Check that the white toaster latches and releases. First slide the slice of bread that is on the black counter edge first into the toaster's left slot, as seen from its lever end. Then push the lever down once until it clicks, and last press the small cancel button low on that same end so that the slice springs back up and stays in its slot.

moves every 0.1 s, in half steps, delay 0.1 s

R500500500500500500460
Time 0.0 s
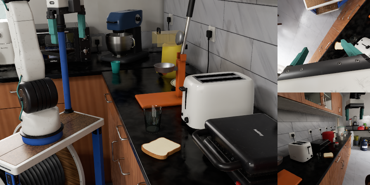C519 R443545507500600500554500584110

R508508501501496498460
R523520503500490496460
R542538503500482494500
R559554503501474492460
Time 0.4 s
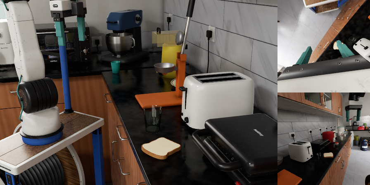C519 R446548507502600500549499587071

R575570503501468487468
R586578506502462486500
R591584506502460486500
R595586507501458483500
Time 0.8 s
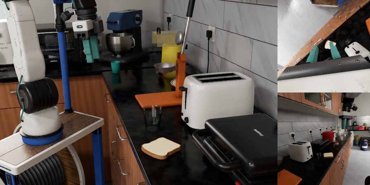C519 R463564508510599503525495597038

R594584509501458481500
R594584509501460483500
R593584506501460483500
R593586506502458484500
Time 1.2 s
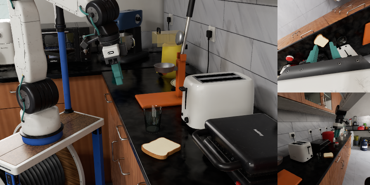C519 R484583510520598508493493600038

R592586508502458484500
R594584509501458483500
R592582508501460483500
R593584506501460483500
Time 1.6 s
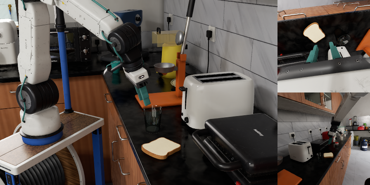C519 R504601511527595517462494592038

R584578507502462484500
R574568505502466486500
R557552504500474489500
R540536504500484494500
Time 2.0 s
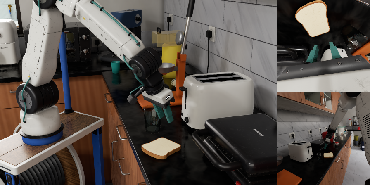C519 R523619513530591527436498577038

R523518501500490496500
R509508499
hold
hold
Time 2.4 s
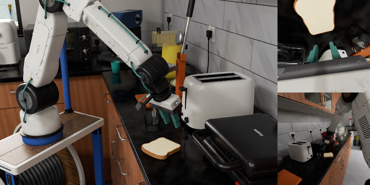C519 R526621513531591528433500574038

R499502502
R502516505
R507532509
R512550514
R514560514
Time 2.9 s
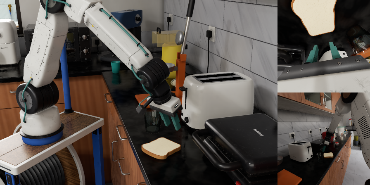C519 R526625514531591528433500574038

R510556513
R504546506
R494530493501508498500
R484514480501518498500
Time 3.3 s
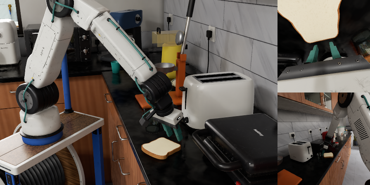C519 R529637516531591528433500574038

R479504474500524500500
R477502473500524500500
R477500471500524500500
R476500470499524502500
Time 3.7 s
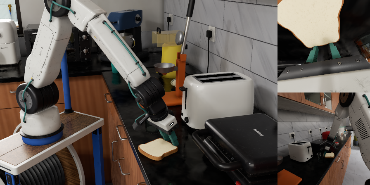C519 R525639511536590523446500584038

R476500470497524501500
R476500470500526500500
R477500471500526500500
R477500471500524500500
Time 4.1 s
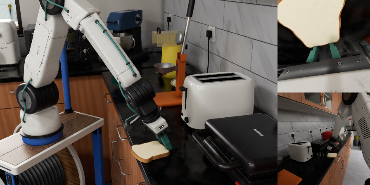C519 R519639505539591516463500593038

R480500476500518500500
R485496483500514500500
R495480491
R501462498
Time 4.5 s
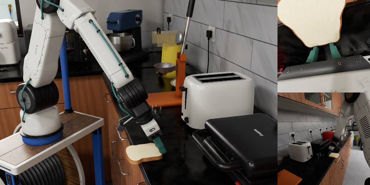C519 R515639499541590510477499597038

R496448498511502500500
R487444495525506502500
R472466488542508503500
R460490486555508503500
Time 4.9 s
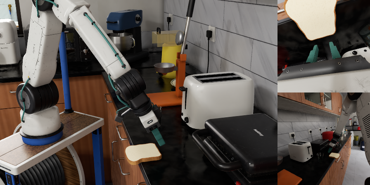C519 R514629499541589517480491597038

R455502483561510504500
R455502483561510504500
R454502481562510502500
R454500481562512502500
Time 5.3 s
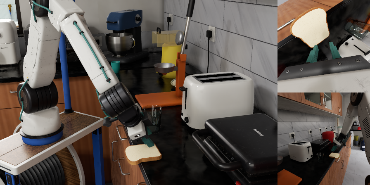C519 R504627495542575551487450585038

R455498479561510504500
R456498480561510504500
R455498477561510504500
R456498475562510502500
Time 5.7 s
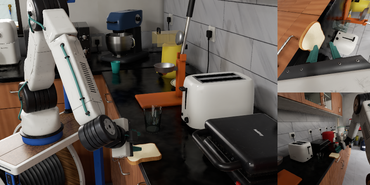C519 R494627491546546576495416554038

R457502473562510502500
R459508474558510502500
R469534481542508503500
R482562490525504502500
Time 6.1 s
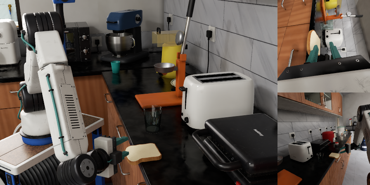C519 R484628484553507585499400508038

R493560497513502501500
R498544499
R500522500
hold
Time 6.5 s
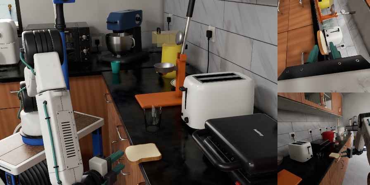C519 R482639483554500584500400499038

hold
R507500514500500500497
R513500527500498500496
R518500536
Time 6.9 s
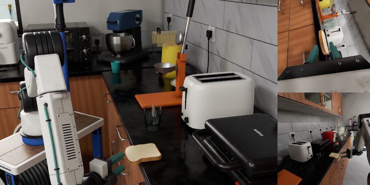C519 R483640484554500584500400500038

R522500540
R524500541
R521500537500500500497
R518500529
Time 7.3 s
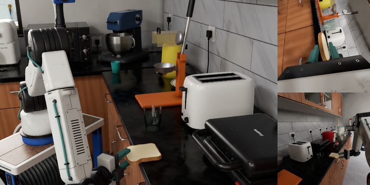C519 R487640493553500585500400500034

R514500523500500500497
R507500514
R503498503500500500497
hold
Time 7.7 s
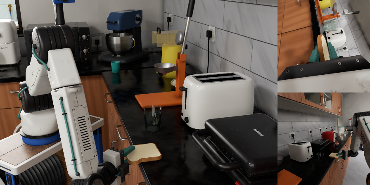C519 R491640498553500585500400500028

R500500500500500500497
hold
R500500500500500500497
hold
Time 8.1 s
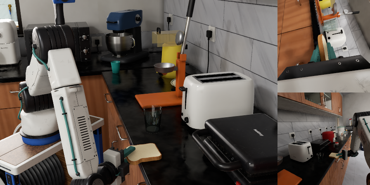C519 R491640498553500585500400500019

R500500500500500500497
hold
R500500500500500500497
hold
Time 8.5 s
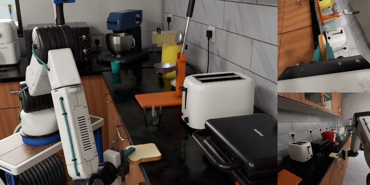C519 R491640498553500585500400500016

R500500500500500500497
hold
R500498500499500502500
R500492500496500509500
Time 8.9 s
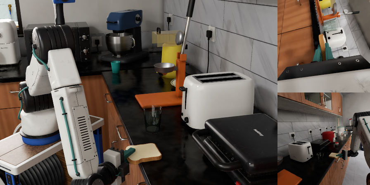C519 R491640498553500585500400500011

R502484501493500521500
R506474502492500534500
R509466504490500546500
R514460504486500555500
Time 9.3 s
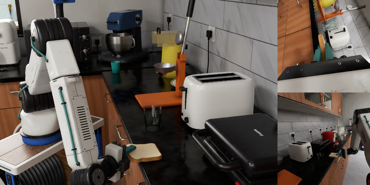C519 R491637498552511584515401503011

R519458506485500563500
R526460506484500565500
R529462508484500565500
R534468508484500565500
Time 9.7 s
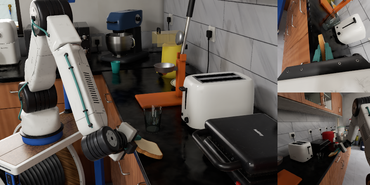C519 R496627499537545581562423515011

R537472509486502566500
R539470510487506566500
R537466509489512563500
R532456511492528555500
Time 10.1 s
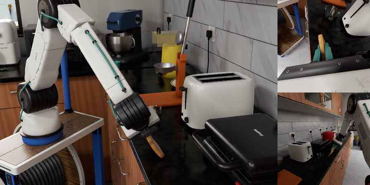C519 R505620501511566574592464518011

R526444520497542549500
R527430544501554533500
R532424570501560518500
R532420585501562509500
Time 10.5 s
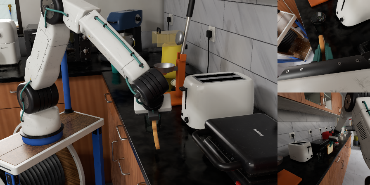C519 R510609506511570570599494491011

R533422587501562503500
R531422587502564501500
R529422586502564501500
R529422586502562501500
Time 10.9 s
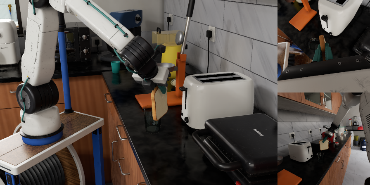C519 R519590527542571557581499442011

R529422586500562500500
R534424584500560500500
R540428582501558498500
R560440575503552499500
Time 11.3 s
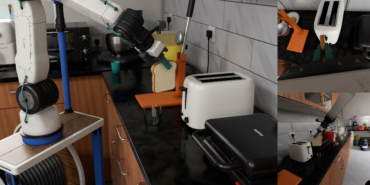C519 R526573546562571532547499412011

R581452566502540501500
R601474553500526500500
R613488541501514498500
R619502532
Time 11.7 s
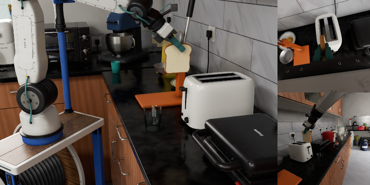C519 R542564558568571516523500403011

R618508528
R605510522
R588508517
R566504513
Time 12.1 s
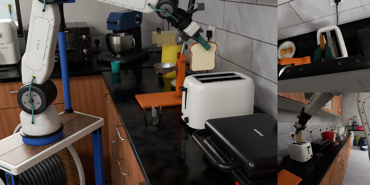C519 R567565565568571515521500402011

R544504508
R521500502
hold
R500500500
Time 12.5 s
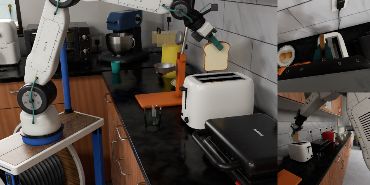C519 R577566567569571515521500402011

hold
hold
hold
R503510499500496500500
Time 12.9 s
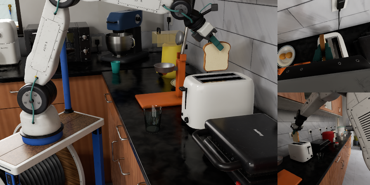C519 R577566567569571515521500402011

R504520500500490500500
R504532500
R502538501
R500544500
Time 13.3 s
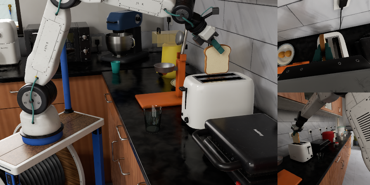C519 R578570567568571518525500403011

R499548502
R499554502
R500554500
R500546500499498502500
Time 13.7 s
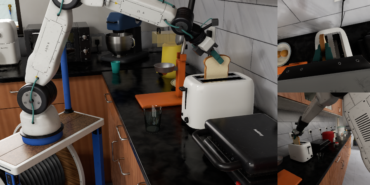C519 R578581567568571518525500403011

R499534502499498502518
R499518502
hold
R500500500
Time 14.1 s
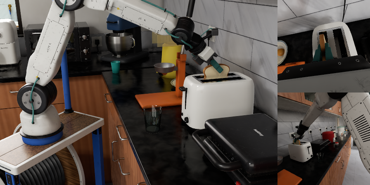C519 R578589567567572518526500403012

R498498499
R491486496
R479472493
R467454491
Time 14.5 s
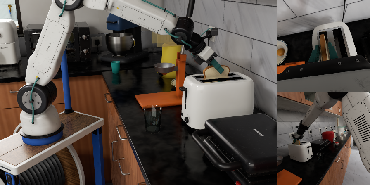C519 R577588567567572518526500403029

R453446487500502500497
R436464477506508500496
R422490469511514500500
R413502464513518499500
